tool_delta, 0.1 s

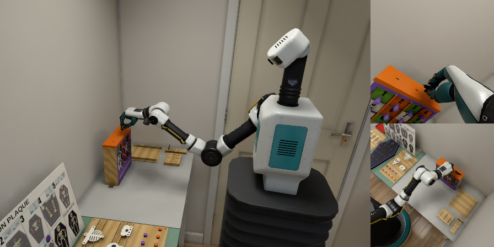R -276 553 1244, -49 84 24, -82 -54 18, 0, tips 15 42 124, 24 54 125, 7 55 125, -10 42 56, -22 41 51. Base. Camera 831, 2 39 92, 100 -5 0

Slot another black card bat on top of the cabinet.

R517508515497500500500t501514495i498492497m499494497r500500500l501499501
